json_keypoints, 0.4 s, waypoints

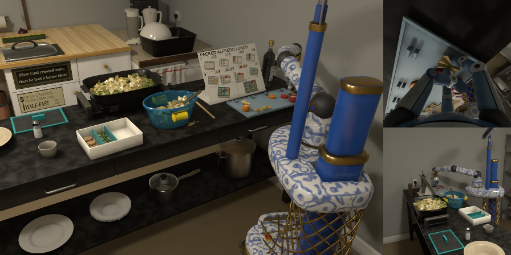R 641 -107 863, -9 -4 -100, -90 -43 10, 25, tips 0 29 102, 14 9 147, -14 7 147. Base. Camera -1191 708 1690, 86 -10 -50, -11 -99 2
{"arm": {"points": [651.5, -101.6, 982.5, 660.7, -96.9, 860.9, 620.7, -116.4, 865.3], "thumb": [0.0, 28.8, 102.1], "index": [14.2, 9.4, 146.6], "middle": [-13.6, 7.0, 147.1]}, "base": [0.0, 0.0, 0.000]}

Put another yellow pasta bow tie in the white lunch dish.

{"arm": {"points": [629.9, -73.4, 1065.6, 632.5, -71.1, 944.7, 608.9, -88.4, 947.5], "thumb": [0.0, 28.5, 102.1], "index": [10.9, 7.5, 146.5], "middle": [-8.7, 6.0, 145.1]}, "base": [0.0, -0.5, -0.001]}
